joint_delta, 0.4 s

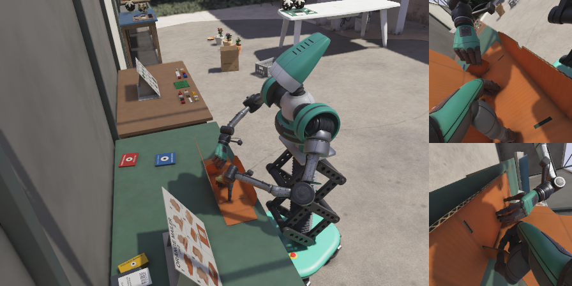R joints 21 56 -41 123 52 -38 -52, 448 -116 46, 61 0 -79, 4 100 3, 0, tips 14 34 107, 20 47 105, 6 45 63, -10 43 56, -22 42 50. L joints 35 35 -43 102 70 -70 -53, 433 61 15, 10 -1 -100, 2 100 -1, 96, tips 15 6 124, 21 -106 124, 4 -107 125, -12 -107 122, -28 -104 102. Torso joints 252. Base. Camera 721 1332 1122, -16 -83 -53, -97 24 -8

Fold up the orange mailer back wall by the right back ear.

R507493493484509495491500t504515489i504482484m500500500r500500500l500500500 L506491483477482490502500t503501500m501505503 T499 B500500500
